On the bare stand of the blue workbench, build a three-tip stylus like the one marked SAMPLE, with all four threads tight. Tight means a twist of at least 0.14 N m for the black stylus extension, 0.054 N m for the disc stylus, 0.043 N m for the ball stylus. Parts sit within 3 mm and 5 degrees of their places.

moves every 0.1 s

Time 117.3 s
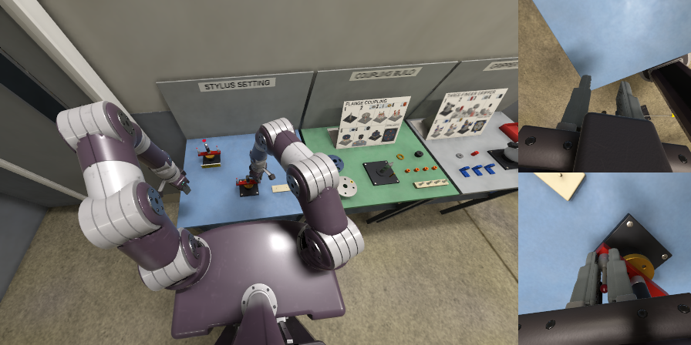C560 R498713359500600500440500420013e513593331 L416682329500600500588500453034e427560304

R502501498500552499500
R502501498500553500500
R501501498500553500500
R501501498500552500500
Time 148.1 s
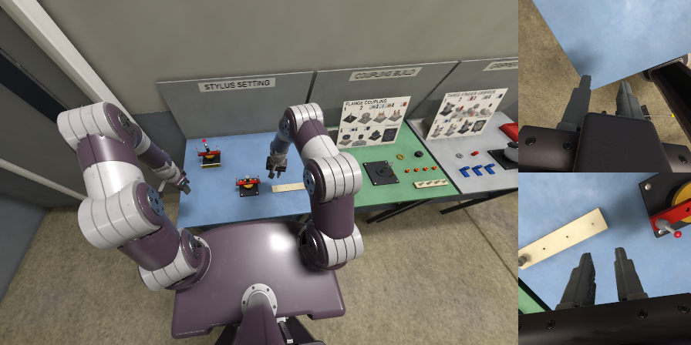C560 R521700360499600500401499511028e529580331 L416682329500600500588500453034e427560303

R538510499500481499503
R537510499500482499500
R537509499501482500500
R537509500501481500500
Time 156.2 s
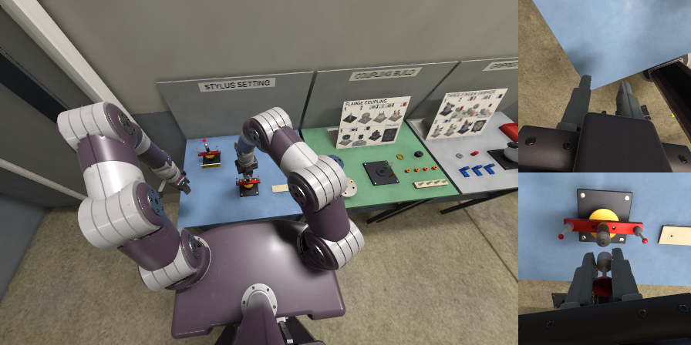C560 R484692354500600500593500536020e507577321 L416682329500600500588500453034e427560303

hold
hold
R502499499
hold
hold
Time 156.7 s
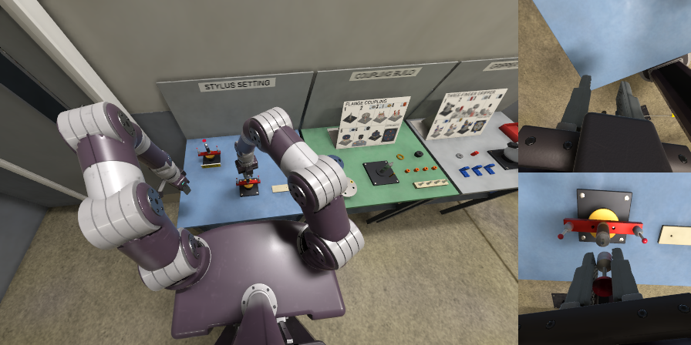C560 R485692354500600500593500536020e507577321 L416682329500600500588500453034e427560303

hold
R498504505
R497509510500501500500
R498509507501505500500
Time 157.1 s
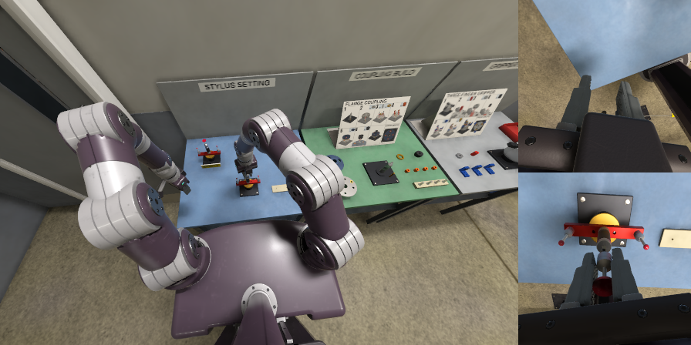C560 R484694357500600499593500536020e506580323 L416682329500600501588500453034e427560304

R500507502501509500500
R501506499501512500500
R501505499500514500500
R501502499500509500500
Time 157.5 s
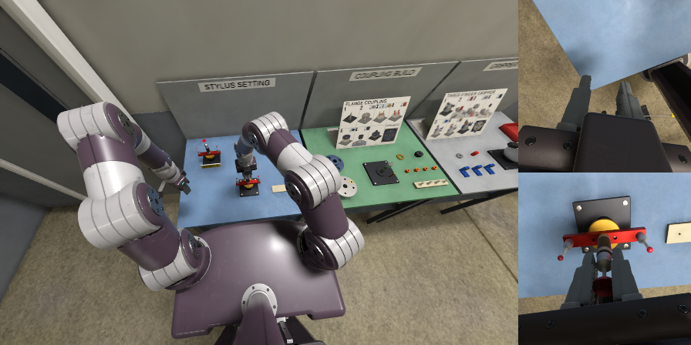C560 R483697357500600500598500518020e506583324 L416682329500600501588500453034e427560304

hold
hold
R501502499500523500500
R501502499500545500500
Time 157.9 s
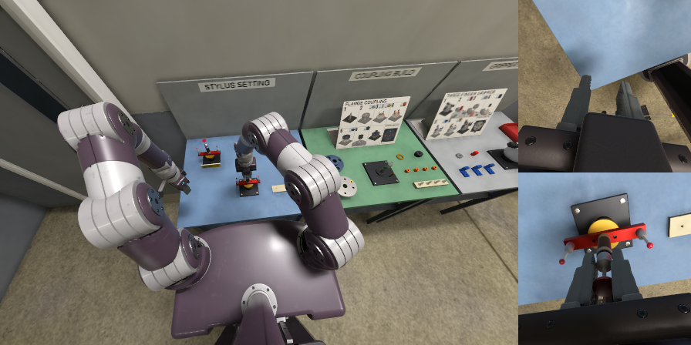C560 R483697358500600500600500502020e506583324 L416682329500600501588500453034e427560304

R501502499500552500500
R501501499501552500500
R501501499501552500500
R501501499500553500500
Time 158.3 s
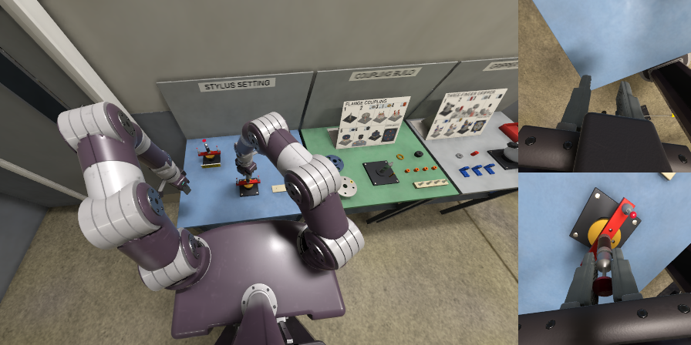C560 R483697357500600501571500429020e506583324 L416682329500600500588500453034e427560304

R501501499500552500500
R501501499500552500500
R501501499500553500500
R501501499500553500500
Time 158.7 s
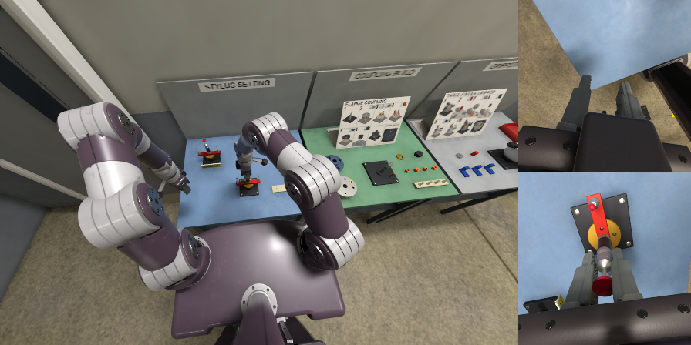C560 R483697358500600500498500400020e506583324 L416682329500600501588500453034e427560304

R501501499501552500500
R501501499501552500500
R501501498500553500500
R501501498500553500500
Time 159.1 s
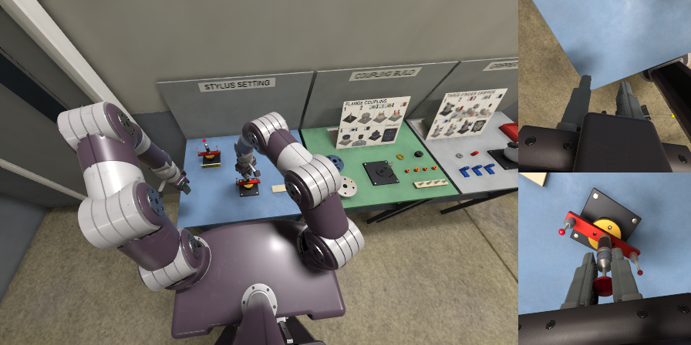C560 R483697358500600500426500432020e506583324 L416682329500600500588500453034e427560304

R501501498500552499500
R501501498500552499500
R501501498501552499500
R501501498501553499500
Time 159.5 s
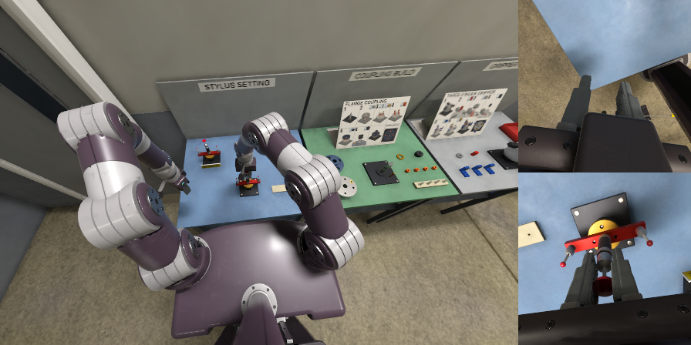C560 R483697357500600500400500506020e506583324 L416682329500600500588500453034e427560303

R501501498500553500500
R501501498500552500500
R501501498500553499500
R501501498500553500500
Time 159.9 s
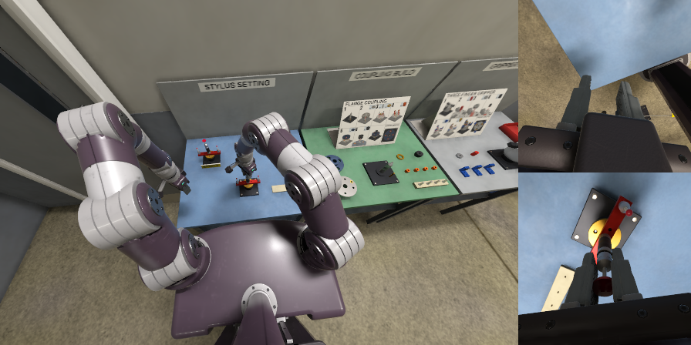C560 R483697358500600500436500577020e506583324 L416682329500600501588500453034e427560304

R501501498500552500500
R500501498500553499500
R500501498500553499500
R500501499500552500500
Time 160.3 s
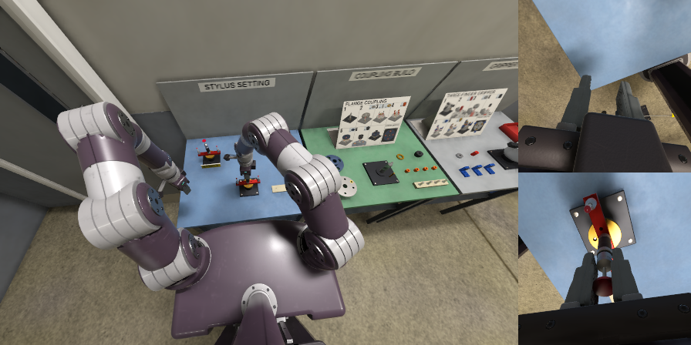C560 R483697357500600500511500599020e506583324 L416682329500600500588500453034e427560304

R500501499501552500500
R500501499501550499515
R501501499500530500510
R501501499500510500500
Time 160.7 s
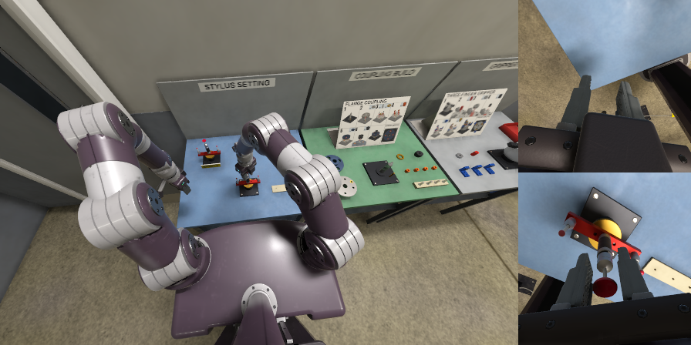C560 R483698357500600500569500572030e506584324 L416682329500600500588500453034e427560304

R501499499
R501498499501496500500
R501499498500477500500
R501499498500456500500
